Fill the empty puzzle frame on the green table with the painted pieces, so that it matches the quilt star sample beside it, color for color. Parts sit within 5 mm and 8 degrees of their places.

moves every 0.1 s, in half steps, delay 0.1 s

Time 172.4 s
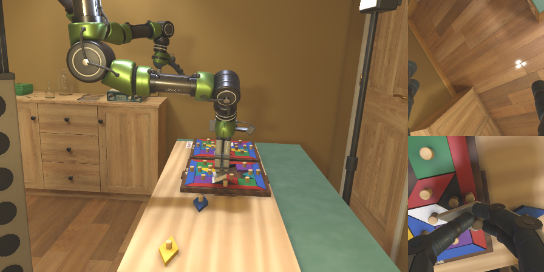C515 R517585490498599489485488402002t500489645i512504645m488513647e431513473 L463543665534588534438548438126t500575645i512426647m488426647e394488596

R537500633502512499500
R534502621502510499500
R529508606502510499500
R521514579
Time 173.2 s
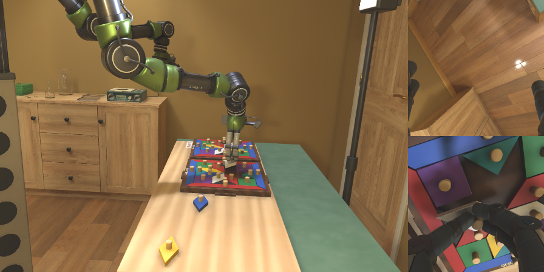C515 R528589525497599489475489404002t500489645i512504645m488513647e447510481 L463543665534588534438548438126t500575645i512426647m488426647e394488596

R499506498501500497500
hold
hold
R497498499
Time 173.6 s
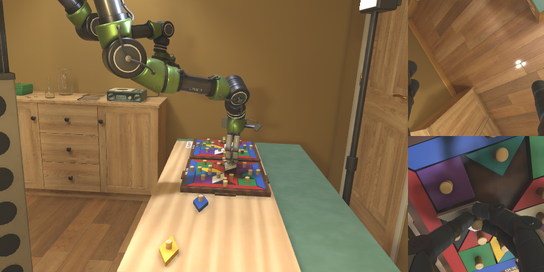C515 R528591525497599490474490404002t500489645i512504645m488512646e448510481 L463543665534588534438548438126t500575645i512426647m488426647e394488596

hold
R497500499503500501500
R499502496
R499504496503500501500
R499504498
R499506498
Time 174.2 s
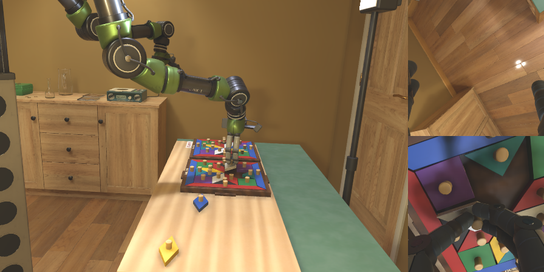C515 R528591524497600491474490404002t500489645i512504645m488512646e448510481 L463543665534588534438548438126t500575645i512426647m488426647e394488596

R499508498
R497510499
R498512501
R498512501
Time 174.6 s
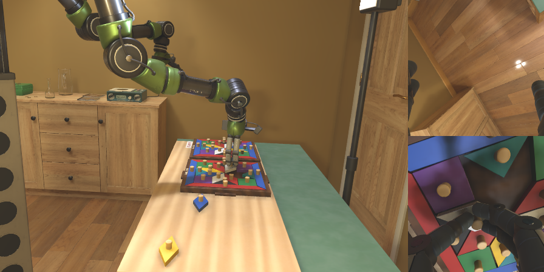C515 R528593524497600491474491404002t500489645i512504645m488512646e448510481 L463543665534588534438548438126t500575645i512426647m488426647e394488596

R499510503
hold
hold
hold
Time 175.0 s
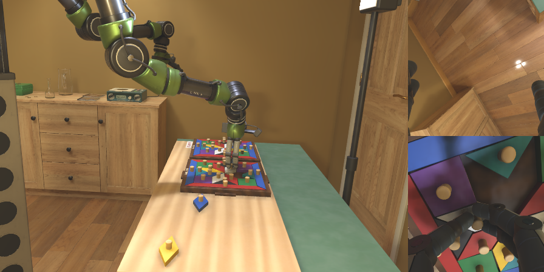C515 R528595525497600491474491404002t500489645i512504645m488512646e449510482 L463543665534588534438548438126t500575645i512426647m488426647e394488596

Rt500502499m500496498
R497500499500502500500t500501500m500499500
R497500499500504500500t500499500i500501500m500501500
R497498499t500498500i500503500m500502500
R497490499t500496500i500504500m500503500
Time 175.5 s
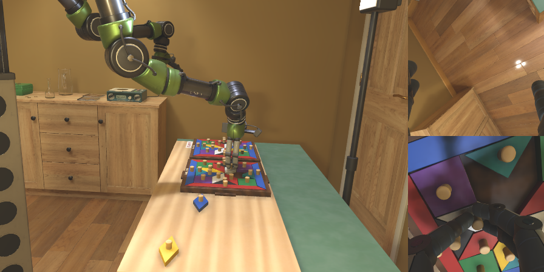C515 R528595525497600491473491404003t500489645i512505645m488514647e449510482 L463543665534588534438548438126t500575645i512426647m488426647e394488596

R497482499t500495500i500505500m500504500
R497468499t500492500i500512501m500507500
R497460497i500511501m500504500
R493458483500494500500i500509501
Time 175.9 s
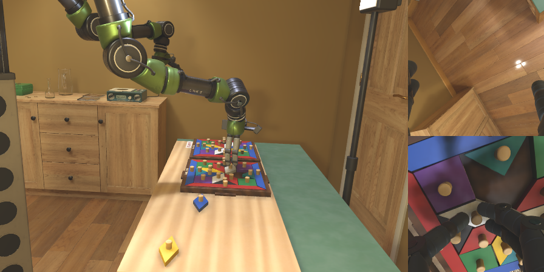C515 R528591525497600491473491404016t500482645i512512645m488519647e448510481 L463543665534588534438548438126t500575645i512426647m488426647e394488596

R484464463500486500500i500505501
R470476430499478498500
R458488400497472499500
R448496382497470499500i500501500
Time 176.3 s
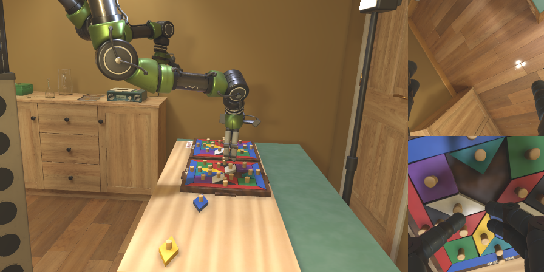C515 R525586517498600491482491402023t500479645i512519646m488520647e443511478 L463543665534588534438548438126t500575645i512426647m488426647e394488596

R447498376498470501500
R447498376498470501500
R449500376498468501500
R449500376498468501500
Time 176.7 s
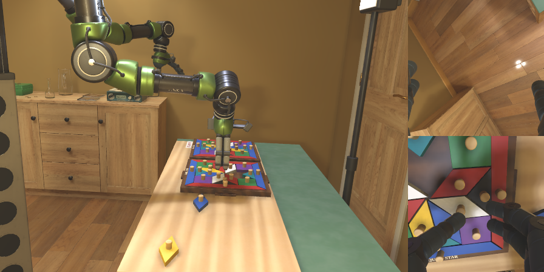C515 R515585495500599490500490400023t500479645i512520646m488520647e432513473 L463543665534588534438548438126t500575645i512426647m488426647e394488596

R449502378498468501500
R452506387498472501500
R457514402498476501500
R466520425498482501500
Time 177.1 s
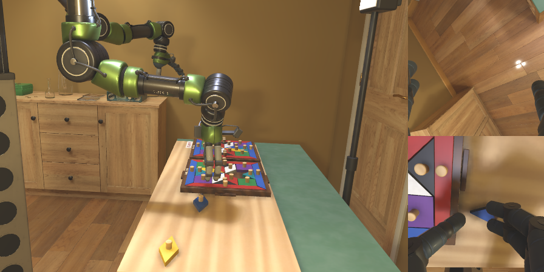C515 R507586474503599490519490402023t500479645i512520646m488520647e425513473 L463543665534588534438548438126t500575645i512426647m488426647e394488596

R478522448498488501500
R489516472498492501500
hold
hold
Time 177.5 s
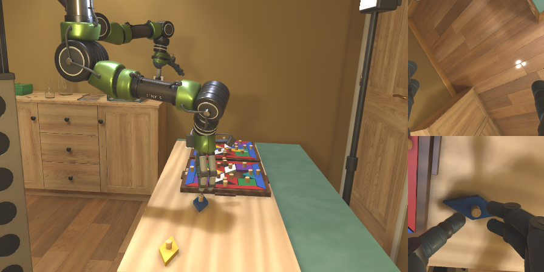C515 R503590465503599490526490404023t500479645i512520646m488520647e424513473 L463543665534588534438548438126t500575645i512426647m488426647e394488596

hold
R497516499501502502500t500504500i500496500m500496500
R499532498i500495500m500495500
R499536498t500504500m500495500
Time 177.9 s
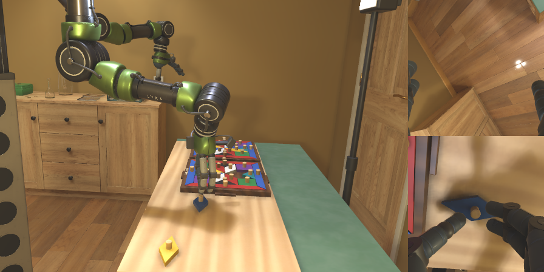C515 R503591465502599490526490404020t500481645i512518646m488518647e424513473 L463543665534588534438548438126t500575645i512426647m488426647e394488596

R499530498t500504500i500495500m500495500
R497518499t500504500i500495500m500495500
Rt500504500i500495500m500495500
Rt500505500i500495500m500495500
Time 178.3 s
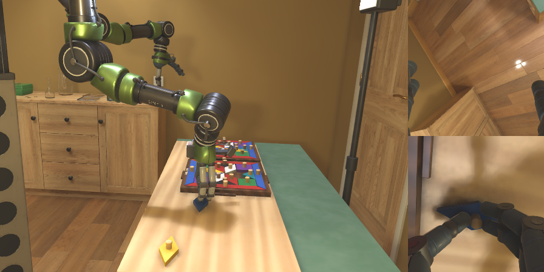C515 R503596465502599490526490404010t500486645i512513647m488513647e426513473 L463543665534588534438548438126t500575645i512426647m488426647e394488596

Rt500499500i500495500m500499500
Rt500499500i500495500
Ri500495500m500500499
Rt500504499i500499499m500496499
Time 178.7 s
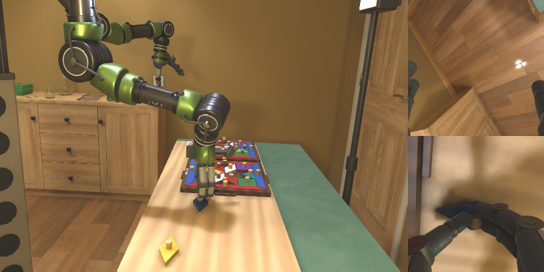C515 R503596465502599490526490404007t500485646i512507647m488512647e426513473 L463543665534588534438548438126t500575645i512426647m488426647e394488596

Rt500507498i500499498m500494498
hold
hold
R500486500
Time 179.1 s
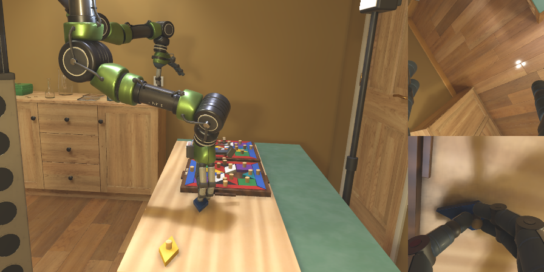C515 R503597465502599490526490404003t500488645i512505645m488511647e426513473 L463543665534588534438548438126t500575645i512426647m488426647e394488596

R500474500
R498462501m500494498
R499454503500502500500
R507452517500510500500
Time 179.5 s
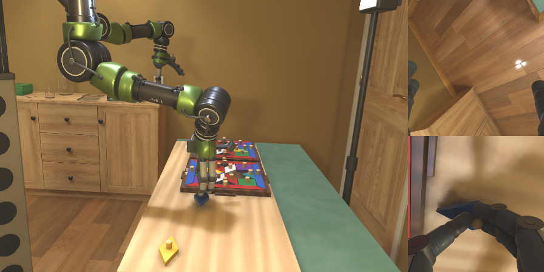C515 R503592465502599490526490404003t500488645i512505645m488512647e425513473 L463543665534588534438548438126t500575645i512426647m488426647e394488596

R522454537500524500500
R544470572500548500500
R561484602500568500500
R572494624500580500500
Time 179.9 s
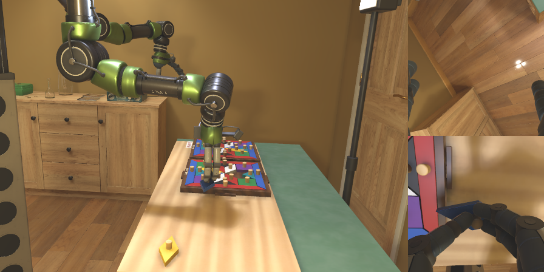C515 R508585474500599489507489401003t500488645i512505645m488512647e425513473 L463543665534588534438548438126t500575645i512426647m488426647e394488596

R577498631501586497500
R577500633501586497500
R575500632501586497500
R569502621501578497500
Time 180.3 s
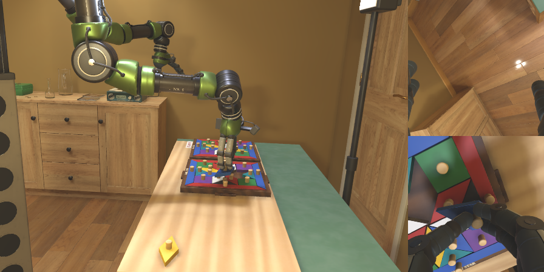C515 R522585496494599489457488411003t500488645i512505645m488512647e432513473 L463543665534588534438548438126t500575645i512426647m488426647e394488596

R561508607501568497500
R543514579501552497500
R529520554501536497500
R513522527501520497500
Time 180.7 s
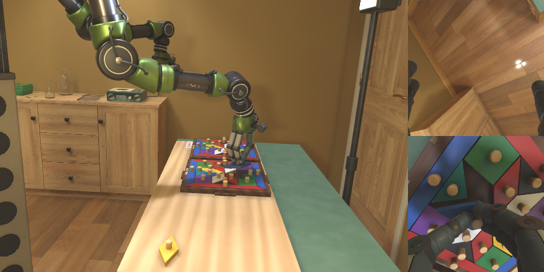C515 R533587514491599492426488434003t500488645i512505645m488512647e444511478 L463543665534588534438548438126t500575645i512426647m488426647e394488596

R504522511
R498514501
hold
hold
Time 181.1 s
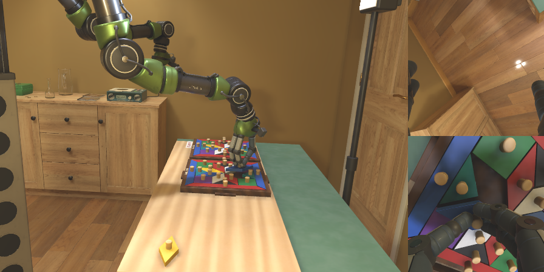C515 R534590517491599493422489439003t500488645i512505645m488512647e446510480 L463543665534588534438548438126t500575645i512426647m488426647e394488596

hold
hold
R499500498503498501500
R501502497503496503500
R501504497
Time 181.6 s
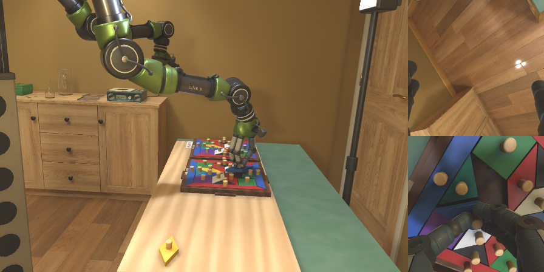C515 R534591517491599494422489438003t500488645i512505645m488512647e446510480 L463543665534588534438548438126t500575645i512426647m488426647e394488596

R500504500
R497508499
R497508499
R497510499
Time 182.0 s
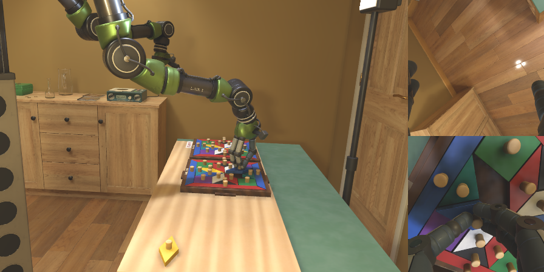C515 R534592516490599495423489437003t500488645i512505645m488512647e448510480 L463543665534588534438548438126t500575645i512426647m488426647e394488596

R498510501
R498512501
R497510503
hold
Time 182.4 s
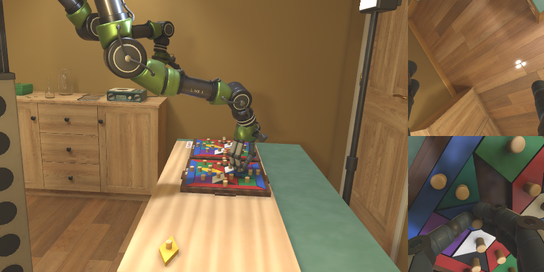C515 R534595517490599495423489437003t500488645i512505645m488512647e448510480 L463543665534588534438548438126t500575645i512426647m488426647e394488596

R498502501
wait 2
Rt500502499m500495498
R497500499500502500500t500501500m500498499
Rt500499500i500501500m500501500
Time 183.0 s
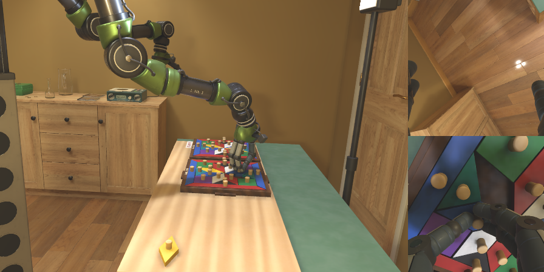C515 R534595517490599495423489437003t500489645i512505645m488512647e449510480 L463543665534588534438548438126t500575645i512426647m488426647e394488596

R497498499500504500500t500498500i500503500m500502500
R497492499t500496500i500504500m500503500
R497482499t500495500i500505500m500504500
R497468499t500491500i500510501m500507499
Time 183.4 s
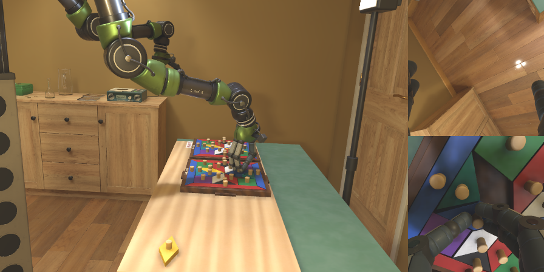C515 R534594517490599495422489439008t500486645i512508645m488515647e448510480 L463543665534588534438548438126t500575645i512426647m488426647e394488596

R497458497t500494500i500510501m500505499
R490458480500496500500i500508502
R480464456499492498500t500499501i500505501
R464476417499488498500
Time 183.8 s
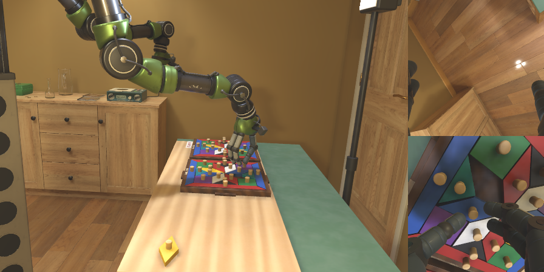C515 R533588515490599495422489438022t500479645i512518646m488520646e446511479 L463543665534588534438548438126t500575645i512426647m488426647e394488596

R448488382499488498500
R439496360499490498500
R435498353497490499500
R437498352497490499500
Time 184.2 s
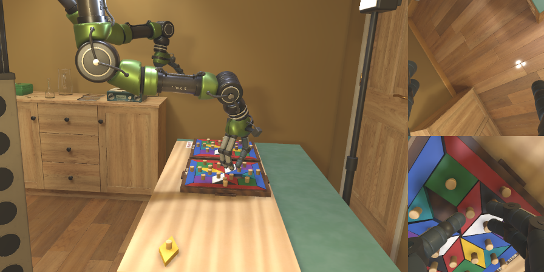C515 R524586494492600494427490433024t500479646i512520646m488520646e433512474 L463543665534588534438548438126t500575645i512426647m488426647e394488596

R438500354498488501500
R438500354498488501500
R438500354498488501500
R437500352498490501500
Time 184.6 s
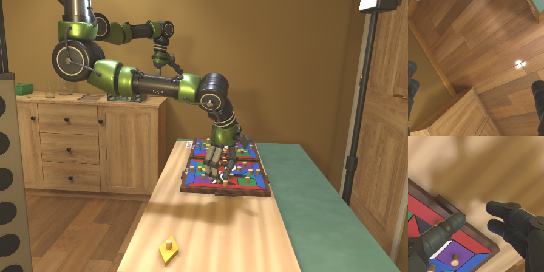C515 R513585468493600493432490428024t500479646i512520646m488520646e422512473 L463543665534588534438548438126t500575645i512426647m488426647e394488596

R437500352498490501500
R436500350498490501500
R436500350498490501500
R436500350499490503500
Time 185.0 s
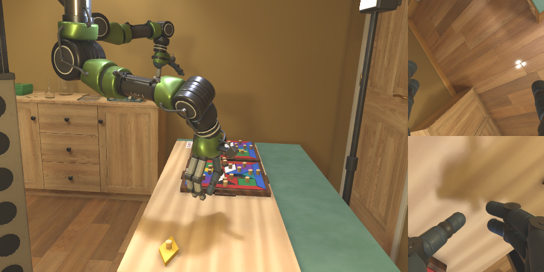C515 R502586442494600493436491424024t500479646i512520646m488520646e420512476 L463543665534588534438548438126t500575645i512426647m488426647e394488596

R439502351499490503500
R443508365499490503500
R450514381498490501500
R461520409
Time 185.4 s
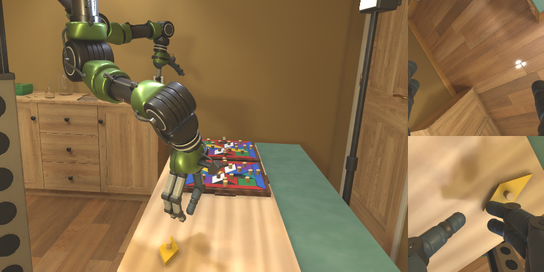C515 R491586417495600492441491420024t500479646i512520646m488520646e427513472 L463543665534588534438548438126t500575645i512426647m488426647e394488596

R472522437499496503500
R485514467499498503500
R494506487
hold
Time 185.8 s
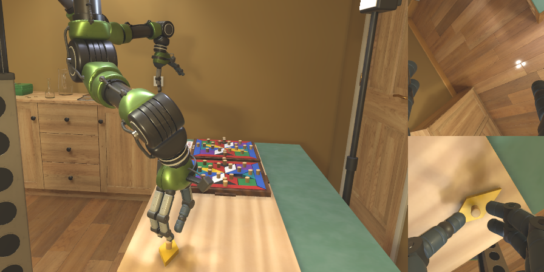C515 R487590407494600492443490418024t500479646i512520646m488520646e432512466 L463543665534588534438548438126t500575645i512426647m488426647e394488596

hold
R498516501t500505500i500496500m500496500
R498530501t500506499
R498536501i500496500m500495500
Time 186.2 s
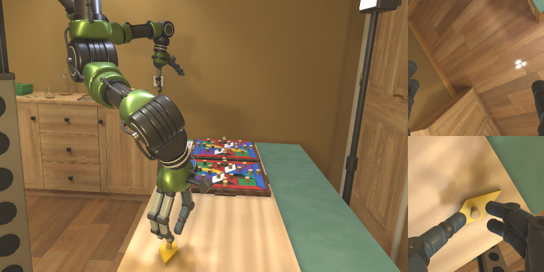C515 R487591407494599491443490418020t500481646i512518646m488519646e432512466 L463543665534588534438548438126t500575645i512426647m488426647e394488596

R497528499t500506500i500495500m500495500
R496518501m500495500
Rt500504500i500495500m500495500
Rt500505500i500495500m500495500
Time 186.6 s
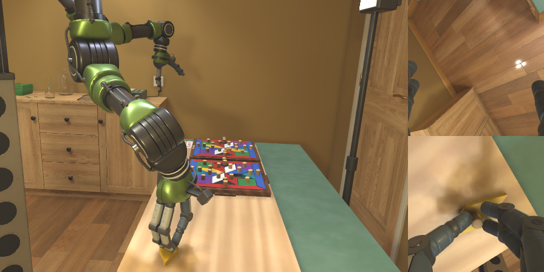C515 R487596407494599492443490418009t500487646i512513646m488514647e433512464 L463543665534588534438548438126t500575645i512426647m488426647e394488596

Rt500500499i500495500m500500499
R497498499i500495500
Rt500499499i500495500m500500499
Rt500501500i500500499
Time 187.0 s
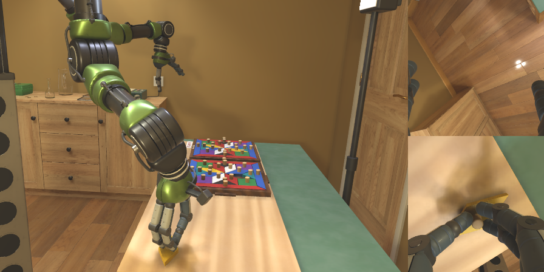C515 R487596407494599491443490418006t500488645i512508647m488514646e433512464 L463543665534588534438548438126t500575645i512426647m488426647e394488596

Rt500504499i500499499m500497499
Rt500505499i500499499m500496499
hold
Rm500495499
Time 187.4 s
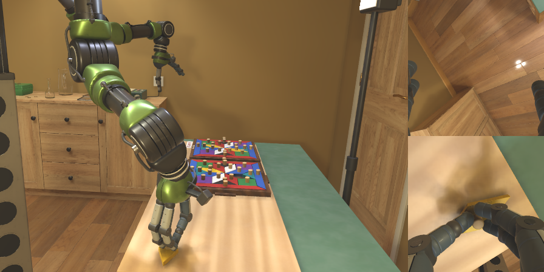C515 R487596407494599491443490418003t500489645i512506646m488514646e433512464 L463543665534588534438548438126t500575645i512426647m488426647e394488596

hold
Ri500499500
R498498501t500503499m500494498
R498488501
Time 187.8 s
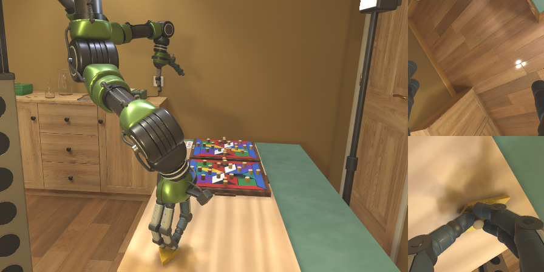C515 R487596407494599491443490418003t500490645i512505645m488514647e433512464 L463543665534588534438548438126t500575645i512426647m488426647e394488596

R498476501
R497462499
R499454503
R505452517500494500500
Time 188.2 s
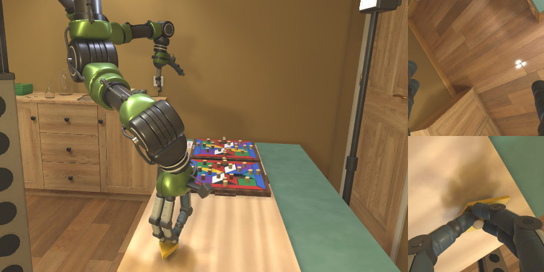C515 R487592407494599491443490418002t500490645i512505645m488513647e432512465 L463543665534588534438548438126t500575645i512426647m488426647e394488596

R516456539500486500500
R532470576500472500500
R547484609500462500500
R557494629500454500500
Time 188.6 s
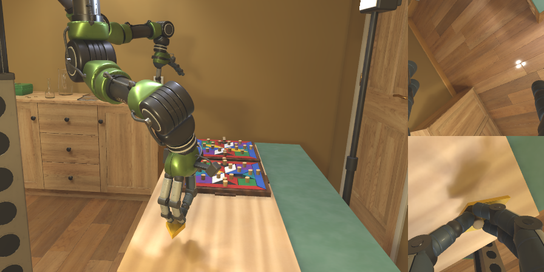C515 R491585416495599490453489413002t500490645i512505645m488513647e430513469 L463543665534588534438548438126t500575645i512426647m488426647e394488596

R559498635502452499500
R559500635502452499500
R557500635502452499500
R557500637502452499500
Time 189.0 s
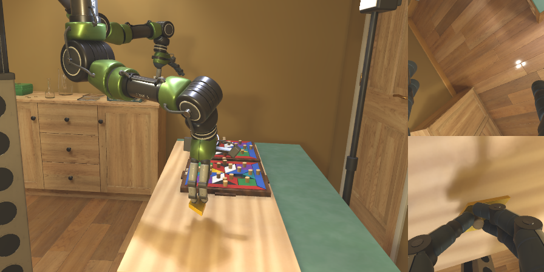C515 R502585440497599489480489403002t500490645i512505645m488513647e427513473 L463543665534588534438548438126t500575645i512426647m488426647e394488596

R557500637502452499500
R559500636502450499500
R559500636502450499500
R559498636502452499500
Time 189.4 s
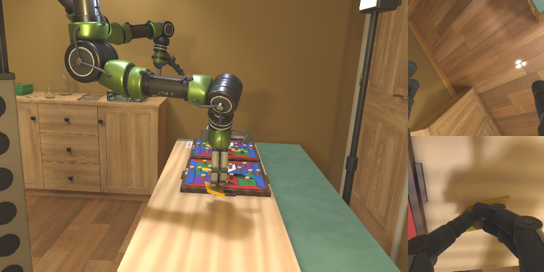C515 R513585464500599488510488401002t500490645i512505645m488513647e430513472 L463543665534588534438548438126t500575645i512426647m488426647e394488596

R559498636504452499500
R559498636504452499500
R559500635502452499500
R553504624502456499500
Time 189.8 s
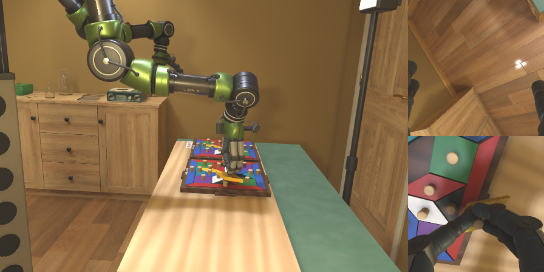C515 R524585489504599490539489409002t500490645i512505645m488513647e442511473 L463543665534588534438548438126t500575645i512426647m488426647e394488596

R546508607502462499500
R533514580502472499500
R521518552502480499500
R508520527
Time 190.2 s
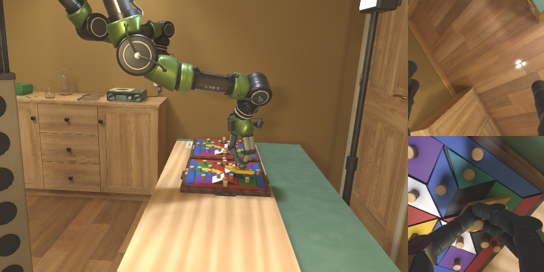C515 R532587507506599491558489419002t500490645i512505645m488513647e456508479 L463543665534588534438548438126t500575645i512426647m488426647e394488596

R503520510
R498514501
hold
hold
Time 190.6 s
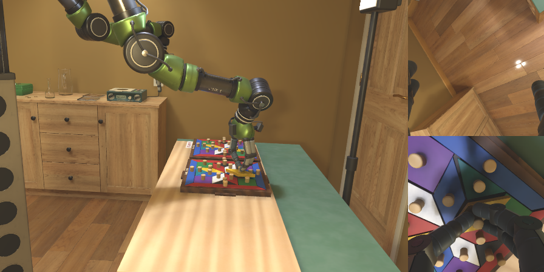C515 R533591509506599491560489421002t500490645i512505645m488513647e460506480 L463543665534588534438548438126t500575645i512426647m488426647e394488596

hold
R498498501500498500500
R499500503496496501500
R499504503495492504500
R499508503495494504500
